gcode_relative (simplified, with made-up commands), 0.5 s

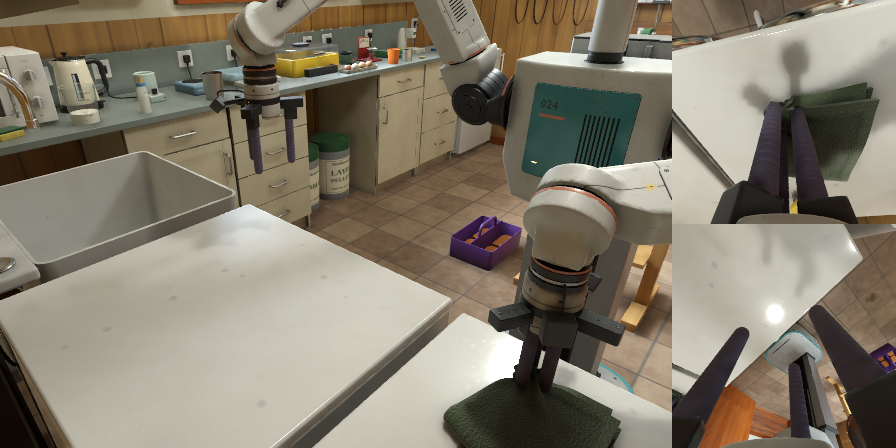R 559 -449 174, 0 0 -100, 0 -100 0, 81. L 608 153 25, 1 0 -100, -3 100 0, 16. Camera 1100 282 488, -63 -63 -46, -70 72 -2

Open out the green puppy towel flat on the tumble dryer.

T1 G91 G1 X-0.2 Y-0.2 Z-0.2
T2 G91 G1 X16.9 Y-82.6 Z39.4 A0.0 B0.3 C5.7 S8.7
